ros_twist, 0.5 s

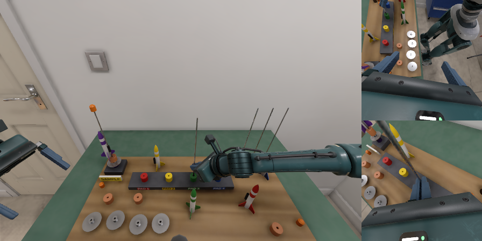R 471 -56 114, 50 50 -71, 70 -71 -1, 2. L 310 321 258, -19 -68 -70, -96 26 1, 110. Base. Head 0 35. Camera 117 -1 577, 82 -1 -57, -1 -100 0

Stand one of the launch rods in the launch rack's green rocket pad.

right_twist: {linear: {x: 0.000, y: 0.000, z: -0.007}, angular: {x: 0.00, y: 0.00, z: 0.00}}
right_gripper: {position: 0.026}
left_twist: {linear: {x: 0.000, y: 0.000, z: 0.000}, angular: {x: 0.00, y: 0.00, z: 0.00}}
left_gripper: {position: 0.110}
cmd_vel: {linear: {x: 0.000, y: 0.000}, angular: {z: 0.000}}
head: {pan: 0.00, tilt: 0.00}
